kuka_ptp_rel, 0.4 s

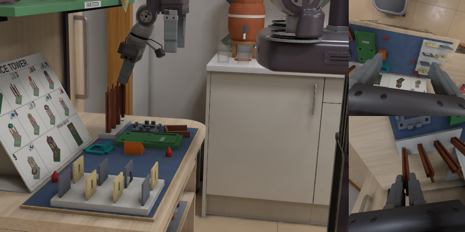R joints -4 49 18 84 -8 9 11, 580 -157 163, 34 0 -94, -1 100 0, 13. L joints 10 7 9 129 0 34 -10, 337 240 328, 0 0 -100, 0 100 0, 94. Torso joints 893. Base. Camera 112 1452 467, 18 -95 -25, -98 -19 2

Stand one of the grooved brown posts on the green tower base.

R: PTP_REL {A1 -7.27, A2 -12.04, A3 13.97, A4 0.99, A5 -19.78, A6 -1.95, A7 25.61}
R: GRIP(0.1)
